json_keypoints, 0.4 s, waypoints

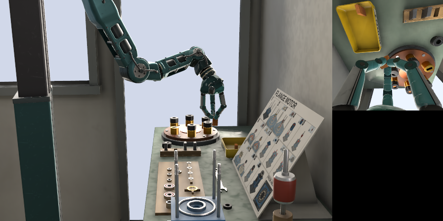R 536 65 126, 6 0 -100, -64 77 -4, 4, tips 0 -12 152, 6 3 149, -11 6 152. Camera -9 -1375 505, 23 95 -23, 97 -24 -2
{"arm": {"points": [529.1, 64.9, 246.0, 543.5, 55.4, 126.7, 528.0, 74.2, 125.8], "thumb": [0.0, -12.5, 151.8], "index": [5.8, 3.3, 149.1], "middle": [-10.6, 6.1, 151.6]}}

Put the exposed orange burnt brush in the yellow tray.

{"arm": {"points": [582.7, 15.0, 216.7, 600.1, 5.9, 97.9, 588.1, 22.3, 96.6], "thumb": [0.0, -2.7, 147.0], "index": [1.1, -0.5, 146.3], "middle": [0.4, -3.9, 144.6]}}
